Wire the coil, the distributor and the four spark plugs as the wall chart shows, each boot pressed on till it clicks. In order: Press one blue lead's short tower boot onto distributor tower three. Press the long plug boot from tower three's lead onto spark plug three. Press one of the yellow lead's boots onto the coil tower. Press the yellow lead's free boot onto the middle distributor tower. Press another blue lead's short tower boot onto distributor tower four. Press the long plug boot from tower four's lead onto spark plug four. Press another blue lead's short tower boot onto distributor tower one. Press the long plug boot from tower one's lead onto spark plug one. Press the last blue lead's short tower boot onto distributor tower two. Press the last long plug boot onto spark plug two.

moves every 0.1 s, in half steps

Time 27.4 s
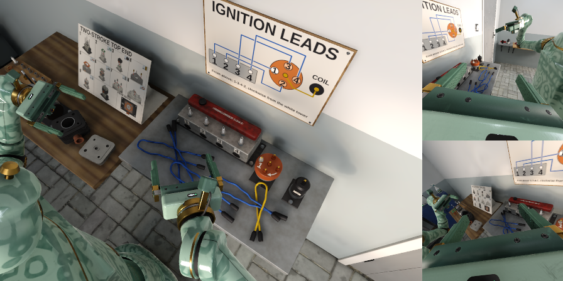C560 R481632315473529592596516523110e534664227 L402646357593512465464516408110e325702348

hold
B502496501
B506486503
R504500498 L504500498 B512474505
B518463508
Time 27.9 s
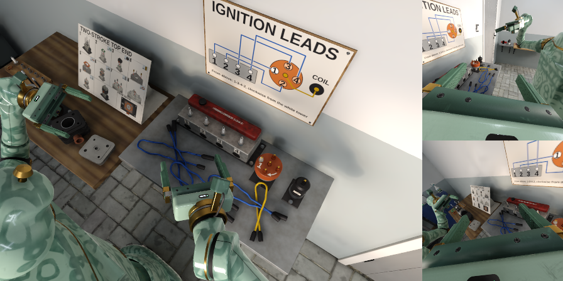C560 R489631314472529592596516524110e541664226 L409646355594511466465516408110e330702346

B522455510
B524450511
B525447511
L502498498 B524450510
B521457509
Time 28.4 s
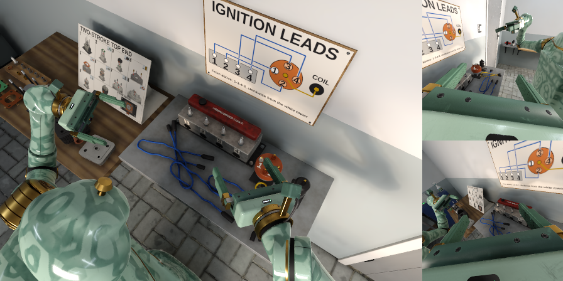C560 R517632312468529590595517528110e571664226 L436646349595512470469516406110e356702337

B516466507
B511477505
B505490502
hold
hold
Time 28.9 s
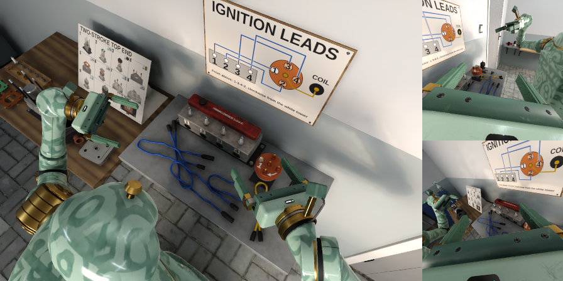C560 R523632312467529590594516529110e583664227 L442646348595512471470516406110e366702334

hold
hold
hold
hold
hold
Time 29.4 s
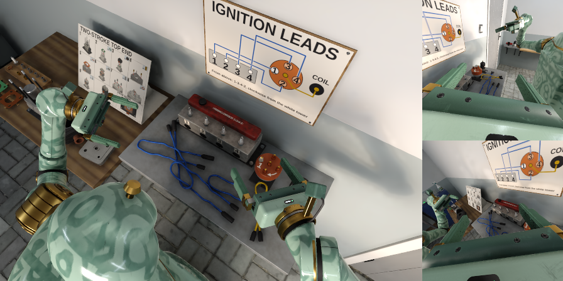C560 R524632312467529590594516529110e583664227 L442646348595512471470516406110e366702334

hold
R536516481485512511500 L547520483503506512460
R571534463470522522500 L595540469506512525460
R592548452462528527500 L609546462508512529460
R596558451458530529500 L605552463508512529463e536462563
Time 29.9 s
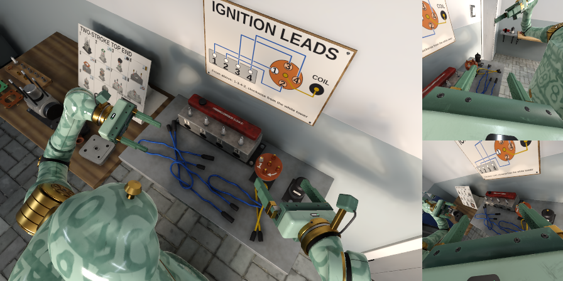C560 R539640304476544586593537507110e582663212 L462655342589529465460514409053e368696343

R588568454460528527500 L595562467508510527500e552476554
R577580457464526523500e474488410 L589572468508510525495
R569586461468524520500e476518444 L580578472506510523500
R563590464471520518500e478542466 L574582475507508521500
R561594466473520518500e478550476 L570588477507506519500
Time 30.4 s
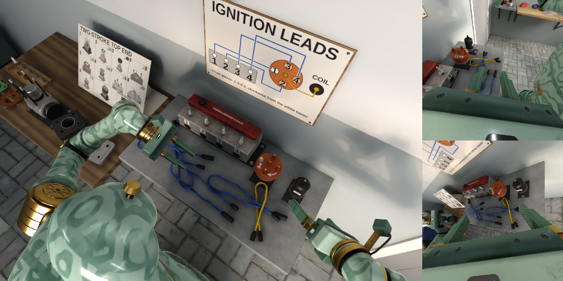C560 R559663293482564574580553473110e575665193 L484676335577550460449509414035e383693353

R561602466473520518500 L568598475505506520500
R559606466473520518500 L566602475505508520500
R557602466473520516500 L564602477507508519500
R540572475479514511500 L562606476507506519500e563526489
R517530489490506503500 L558604474507506519500
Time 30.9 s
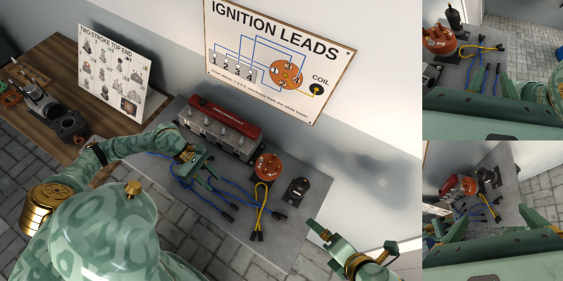C560 R573686285482576562566556451110e570675187 L502704328563564457442503419035e400699353

L552600474505506516500
L544592475505506514500
L527562484505504510500
L511522493
hold
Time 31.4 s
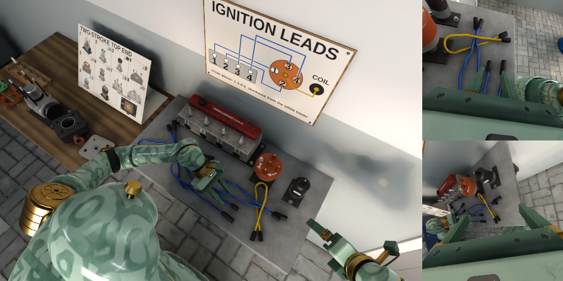C560 R573686285483577562566555450110e570674187 L510721324555571457439500421035e410702350

hold
L500500500
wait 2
L510516495
L529540488498498500500
L533548484
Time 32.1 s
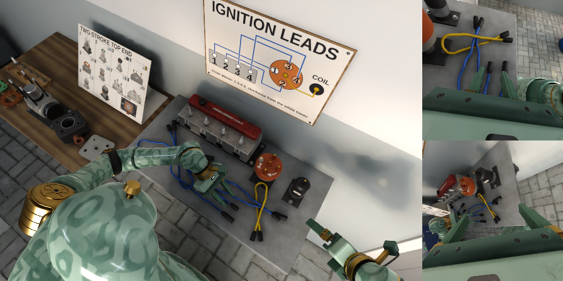C560 R573686285483577562566555450110e570675187 L513725323556571457439499421035e413704348

L529542484500498498500
L521534487
L513524491
L509514493
L504506496
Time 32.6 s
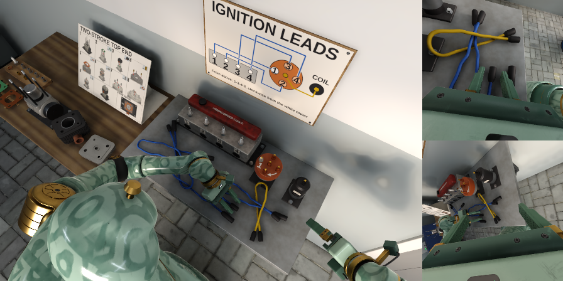C560 R573686285483577562566555450110e570675187 L519734320557570457440500420035e417707344

hold
hold
L500498500500498500465
hold
hold
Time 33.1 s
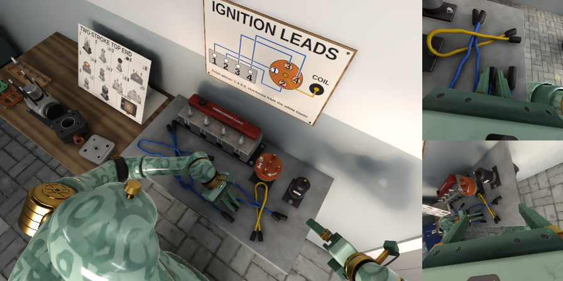C560 R573686285483577562566555450110e570675187 L519734320557570458440500420016e417708343

hold
hold
hold
L490462505493486510500e500496506
L481422513485470517500
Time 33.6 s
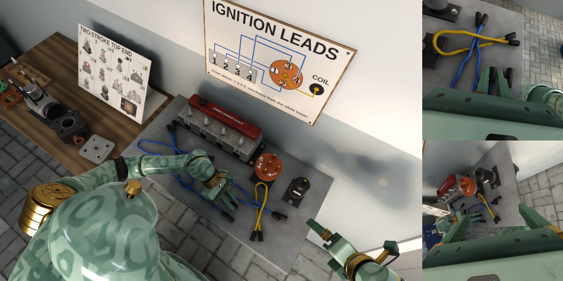C560 R573686285483577562566555450110e570675187 L518728320557571459447494416015e416707344

L470410522478456522500
L464416527472448526500
L460424531470446528500
L459432533470444526500
L458440533470444524500
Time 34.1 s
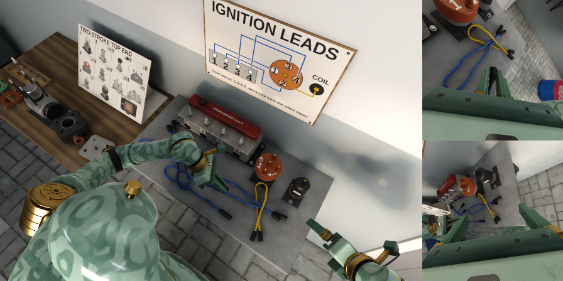C560 R573686285483577562566555450110e570675187 L508707328558575470498464407015e413702350

L457446535470444522500e487488511
L459450535468442520500
L459450535468442520500e483478519
L461450535469442518500e480470525
L461450535469442516500e482472523
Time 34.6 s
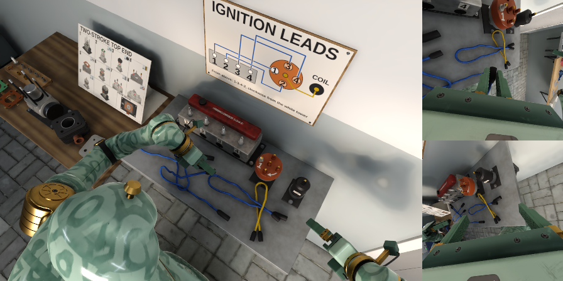C560 R573686285483577562566555450110e570675187 L497693338559578479551444435015e409697354

L461450533467442514500e478470522
L463448533467442512500e480470521
L465448534467442510500
L467450534467442508500e489474517
L467448534465442508500e485468519
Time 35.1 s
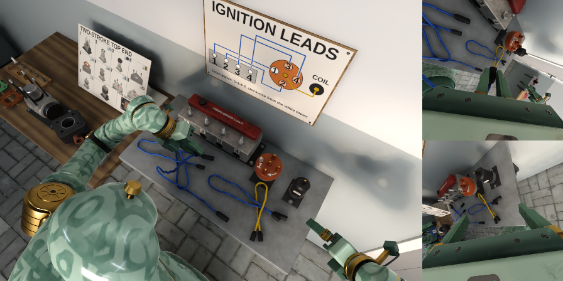C560 R573686285483577562566555450110e570675187 L487679348561578489578438492015e404690359

L470448532464444505500e489468517
L472446532464442503500e485466517
L474448532466444504500e487466515
L474442532464444501500e485460517
L476438530462444499500e491462515
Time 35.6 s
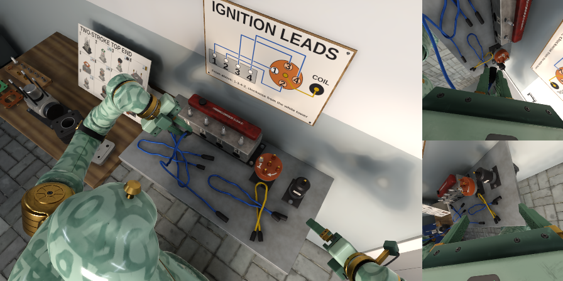C560 R573686285483577562566555450110e570675187 L479664356564577497566447554015e400680364

L478432528462444497500e495458516
L480428527462444497500e495450518
L482420525460446495500e495440518
L484412523460448493500e501436516
L487402519460446493500e505428514
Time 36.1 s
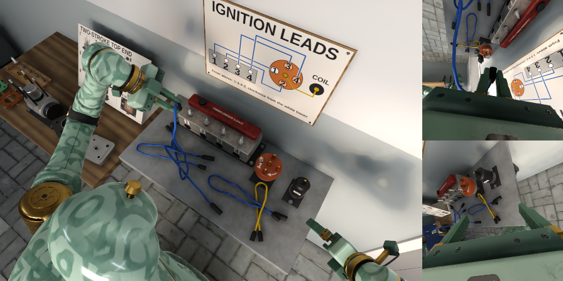C560 R573686286483577562566555450110e570675187 L474642364568574503524474594016e399665369

L491396517461448491500e505420510
L493396514463454491500e508418507
L495410510471462492500
L498444506482476495500
hold
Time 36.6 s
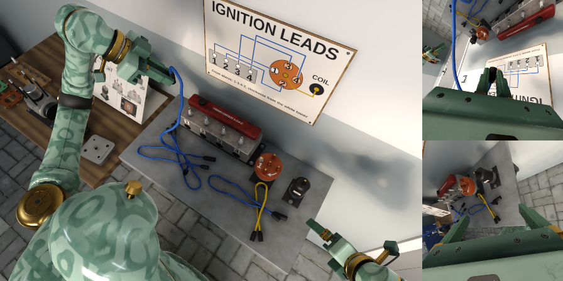C560 R573686285483577562566555450110e570675187 L473620366570571507490500599016e402645370

L500498500
hold
hold
hold
hold
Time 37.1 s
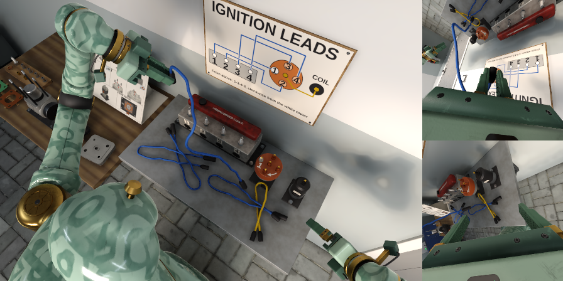C560 R573686285483577562566555450110e570675187 L473620367570571507490500599016e402646370

hold
hold
hold
hold
hold
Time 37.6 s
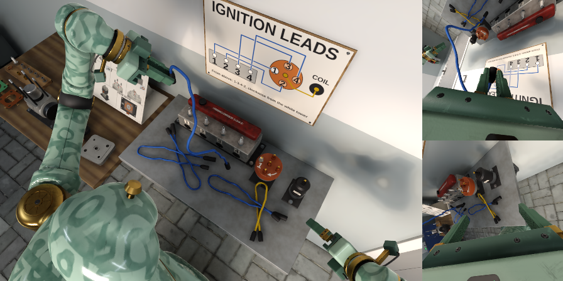C560 R573686285483577562566555450110e570675187 L473620367570571507490500599016e402646370

hold
hold
hold
hold
hold
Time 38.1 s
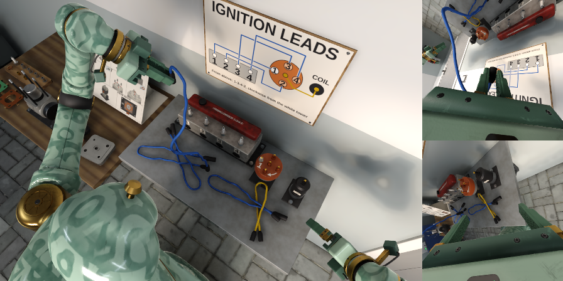C560 R573686285483577562566555450110e570675187 L473620367570571507490500599016e402646370

hold
hold
hold
hold
hold
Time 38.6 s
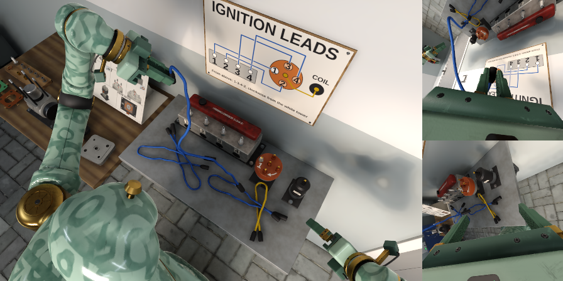C560 R573686285483577562566555450110e570675187 L473620367570571507490500599016e402646370

hold
hold
hold
hold
hold
